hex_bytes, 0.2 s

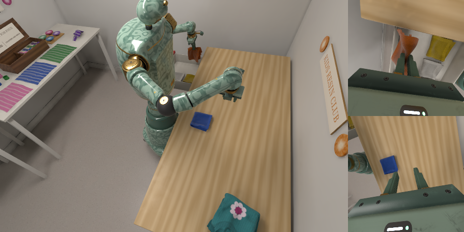R 223 739 651, 15 94 31, 91 -1 -41, 40. L 97 996 1497, 16 98 6, -34 12 -93, 9. Base. Camera 1894, -7 80 60, 100 8 0

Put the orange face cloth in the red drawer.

800800800800800800A1F7D37FA93F8127FD7FCF65800800800
